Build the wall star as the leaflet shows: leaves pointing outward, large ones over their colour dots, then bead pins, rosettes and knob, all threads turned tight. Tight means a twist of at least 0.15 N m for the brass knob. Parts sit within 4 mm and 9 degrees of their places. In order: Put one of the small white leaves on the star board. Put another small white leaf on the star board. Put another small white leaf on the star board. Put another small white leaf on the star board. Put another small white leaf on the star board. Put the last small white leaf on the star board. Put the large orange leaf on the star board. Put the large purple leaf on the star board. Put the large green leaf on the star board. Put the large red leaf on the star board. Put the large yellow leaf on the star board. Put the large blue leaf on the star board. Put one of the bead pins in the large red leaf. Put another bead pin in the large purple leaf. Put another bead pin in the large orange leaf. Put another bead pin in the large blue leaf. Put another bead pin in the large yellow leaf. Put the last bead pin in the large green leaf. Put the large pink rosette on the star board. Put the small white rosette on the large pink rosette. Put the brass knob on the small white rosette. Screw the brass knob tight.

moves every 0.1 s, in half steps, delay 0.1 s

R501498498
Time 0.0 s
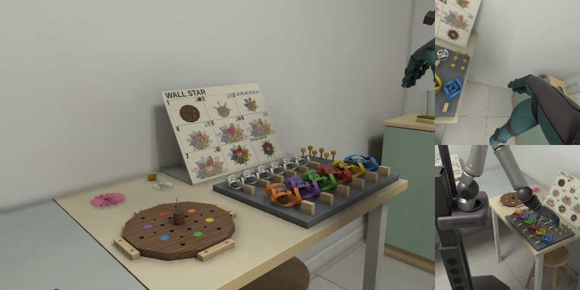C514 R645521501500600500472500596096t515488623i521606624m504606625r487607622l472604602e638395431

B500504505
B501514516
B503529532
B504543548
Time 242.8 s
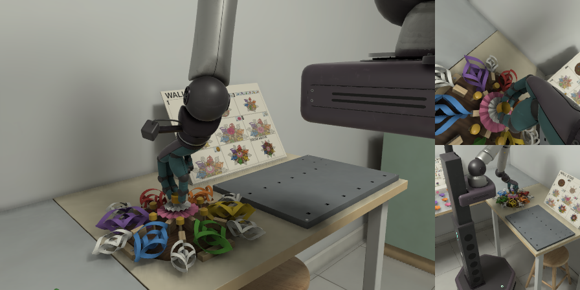C514 R478567423505600503444500583017t516528624i523561624m505559624r490543556l478542551e509432424

R505498496501646498500t502521494i499492498m500492496
R505500496499646498500
R503500497499648498500
R503500497498648499500
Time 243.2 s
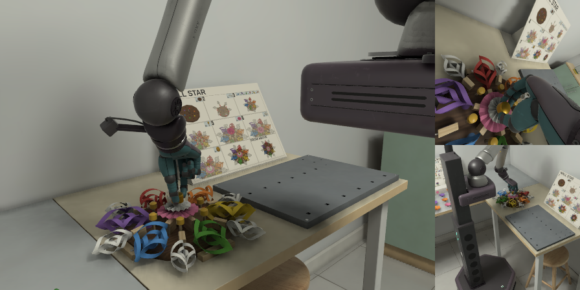C514 R478567422506600499518500598017t515528624i523561625m505559624r490543556l478542551e504437421

R503500497498648499500
R503500497498646501500
R503500497500646500500
R501500498498646501500
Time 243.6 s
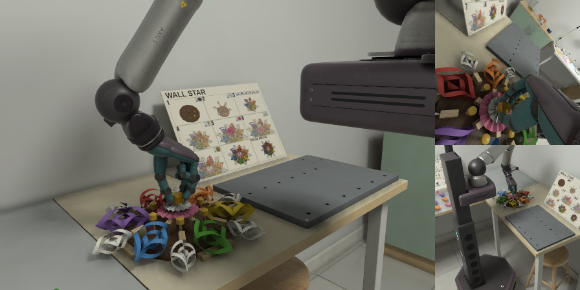C514 R478568422503600495582500557017t515529624i523561625m505560624r490543556l478542551e503445427

R502500499498646499500e541544580
R502500499498642501500e563556604
R502500499498624501500e574556607
R502500499498600501500t502518494m500491496e572550593
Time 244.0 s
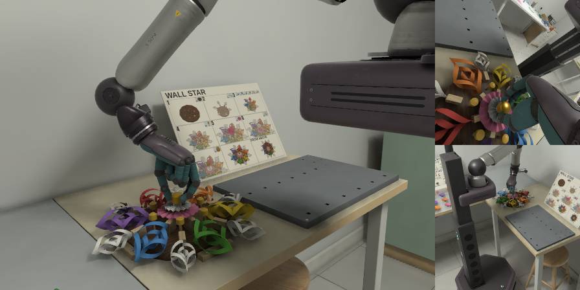C514 R478568422499600494599500484017t515529624i523561625m505560624r490543556l478542551e508451438

R502500501498566501500t501508498i499496499m500496498
Rt500499500i500501500m500501500
Rt500497500i500503500m500503500
Rt501496500i500505500m500504500
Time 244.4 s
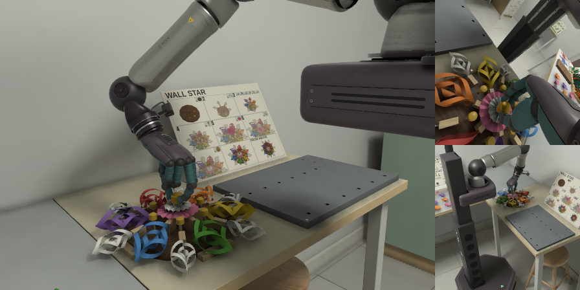C514 R478568422497600494587500451019t515528624i524562625m505561625r490543556l478542551e517457450

R502498499t501493500i500508500m500509500r500499502l500499501
R502498499500502500500t500496500i500507500m501510500r500500504l500499503
Rt500499500i500504500m501506500r500499503l501497504
Rr500498506l501499505
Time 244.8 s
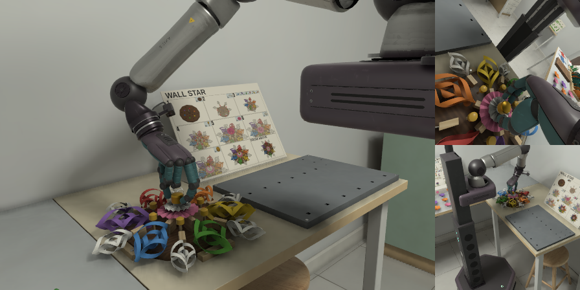C514 R478568422497600494586500449034t515522624i524570625m506571625r490543559l478541553e518457450

Rr500499504
Rr500500503l500500503
Rr500500502
Rr500500502l500500502
R502498499500486500500
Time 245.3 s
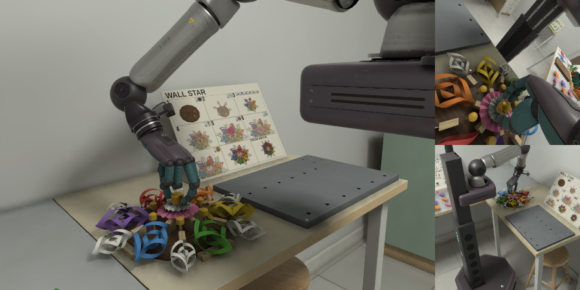C514 R478568422497600494586500449033t515523624i524571625m506571625r490541564l478539558e518457450

R502498499500468500500r500499501
R502498499500436500500r500499501
R502500499501402502500
R502498499500374500500
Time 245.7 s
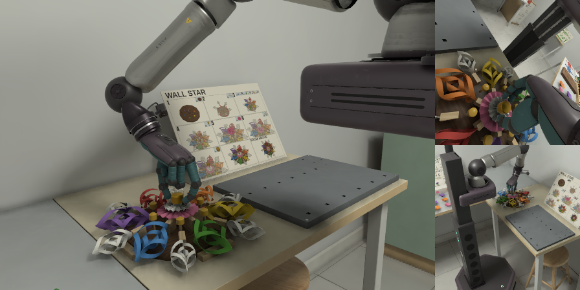C514 R478568422498600493596500473033t515523624i524571625m506571625r490540566l478539559e514457447

R502498499500358500500
R500496500500350500500
R500496500502346499500
R502498499502344499500
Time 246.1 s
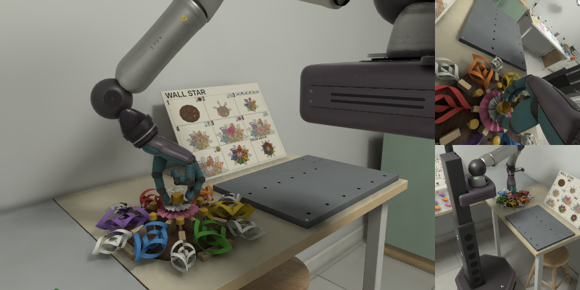C514 R478568422502600493592501539033t515523624i524571625m506571625r490540566l478539559e509455440

R501498498502344499500
R501498498502344499500
R501496498500344500500
R501496498500344500500
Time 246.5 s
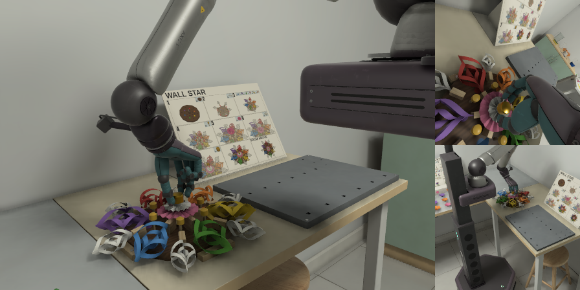C514 R478568422507600498534500594033t515523624i524571625m506571625r490540566l478539559e506447434

R503496495500344500500
R505498496500344500500
R507498494500344500500e547460532
R508498493498344501500e563470556
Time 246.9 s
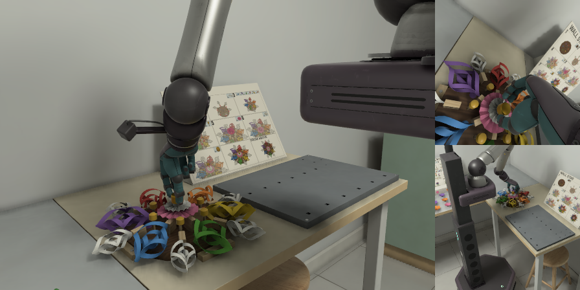C514 R477567423507600504454500589033t515523624i524571625m506571625r490540566l478539559e509438432

R508498493496344501500e582480580
R509498495496344501500e602490597
R511498497494344502500
R512500498496346501500
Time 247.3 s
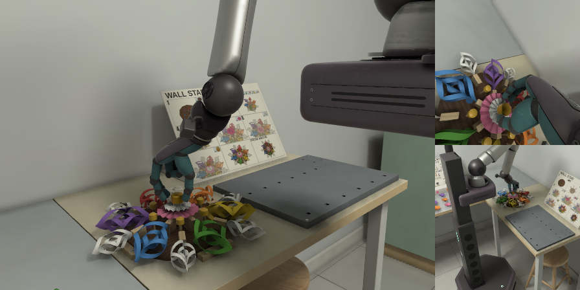C514 R477567421501600506401501515033t515523624i524571625m506571625r490540566l478539559e524434445

R513500502496348501500
R513500509498350501500e677624639
R509500516500352500500e656652618
R506496521500352500500e606660583
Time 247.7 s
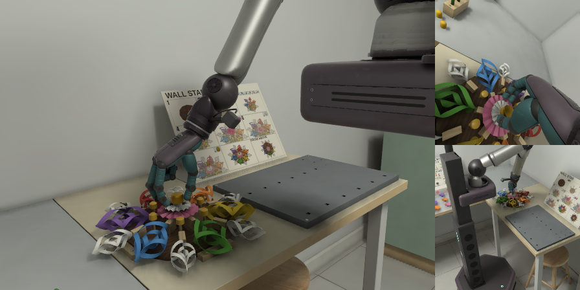C514 R478568420499600504415501447033t515523624i524571625m506571625r490540566l478539559e541442460

R503494516498350499500e538644545
R501494510495346497500e472618512
R502496506496346495500
R501496502496344495500
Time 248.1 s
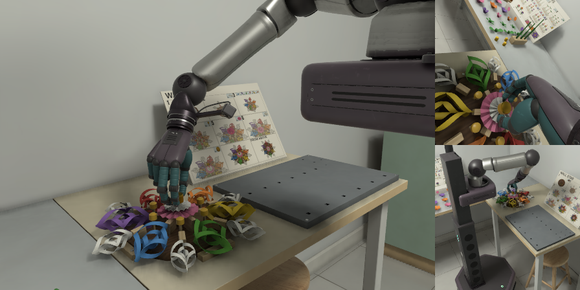C514 R478568422497600502479502402033t515523624i524571625m506571625r490540566l478539559e552463470

R502496499498344494500
R502496499498344494500
R502496499501344496500e378516434
R502496499501346496500e395514435
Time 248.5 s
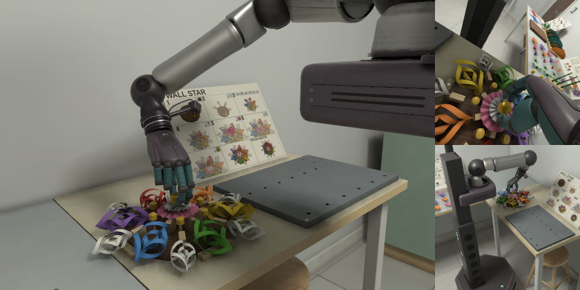C514 R478568422498600500558501419033t515523624i524571625m506571625r490540566l478539559e535470464

R501496498503350497500
R501496498503366497500t500504500i500496500m500496500
R502494499501392498500
R502496499501426498500t500504500i500496500e464490469
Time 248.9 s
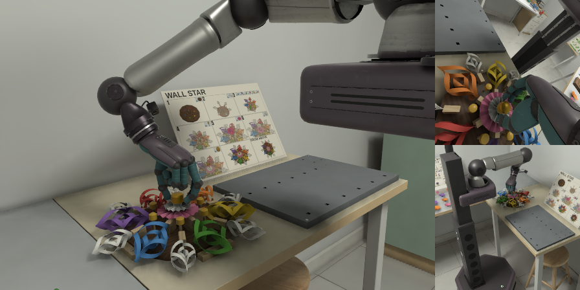C514 R478567422499600500599501489028t516526624i524568625m506569625r490540566l478539559e518470453

R502496501501458498500t499504500i500496500m500496500
Ri500496500
Rt499499500i500496500m500496501
Ri500495500m500496501
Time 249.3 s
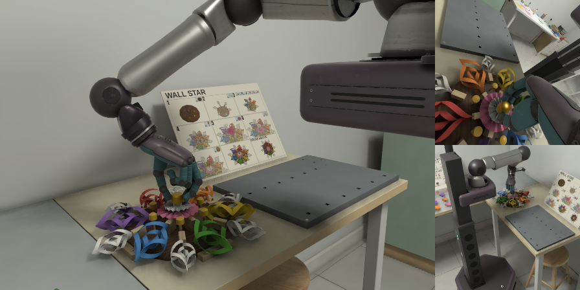C514 R478567422500600500600500508022t515527625i524564625m506565625r490540566l478539559e516469451

Ri500501500m500496500
Ri500501500m500494500
Rm500494500
Rt501507498i499495499m500497498
R499500498t501513497i499492498m500495496r500500497l501500498
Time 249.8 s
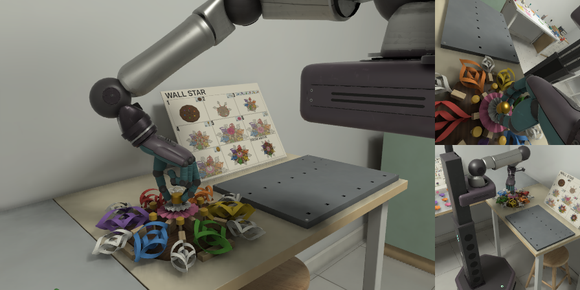C514 R478567422500600500600500508020t515526624i524563625m506560626r490540566l478539559e516469451

Rt502518495i499490497m499493495
Rt501513497i499492498m499493497r500500497l501500497
Rt501514496i499491497m499493497r500500497
Rt501515496i498490497m500492497l501500498
Rt501517495i498489497r500500497l500500498
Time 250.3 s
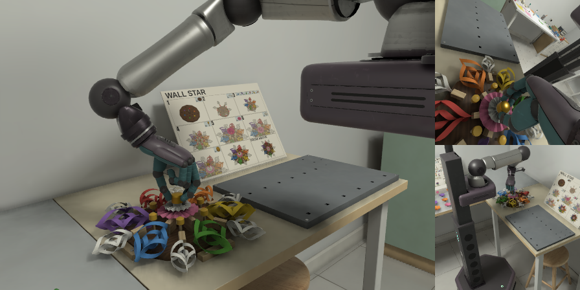C514 R478567422500600500600500508017t515529624i524563625m506560625r490540561l479540556e516469451

Rr500500497l500500498
R502498499501502502500l500500498
R502498499501516502500i498488496r500501497l500501498
R502498499501538502500
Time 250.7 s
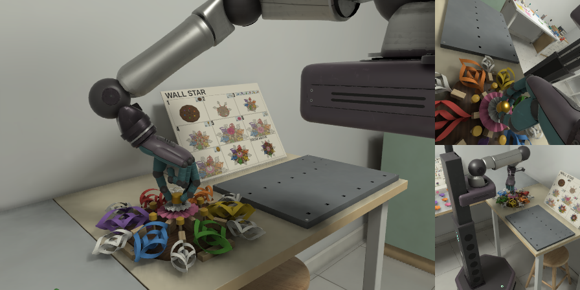C514 R478567421500600500600500506017t515529624i524563626m506560625r490540558l479540553e516469451

R502498501498572501500t501514496i498490497m500493497l500501498e531518528
R500498500498602501500t502516495i498489496r499501499
R501500502498624501500t502517495m499492497l500501499
R501500502500638500500t502514496i499490497m499493498r500502499e585522560
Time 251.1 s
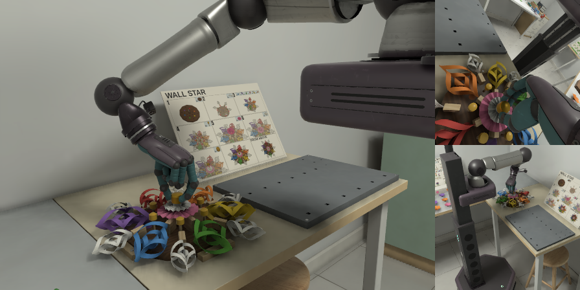C514 R478567422500600500595500470017t514529624i524562625m506560625r490541557l478541551e519471454

R502498501500644500500t503516495m500493497
R502498501500646500500t503517495i498489497m500492497
R502498501501646502500
R502498501499646502500
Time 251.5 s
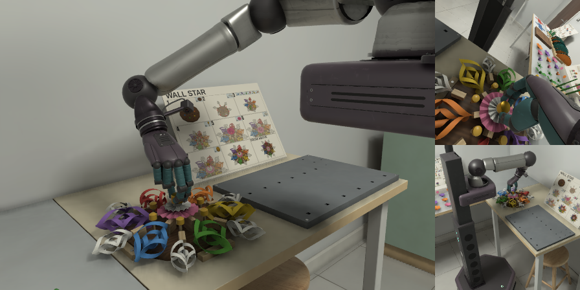C514 R478567422500600501549500413017t514529624i524562625m506560625r490543556l478542551e532473463

R502500501499648502500e621470543
R504500501499648502500
R504500501498648501500
R504500501498648501500
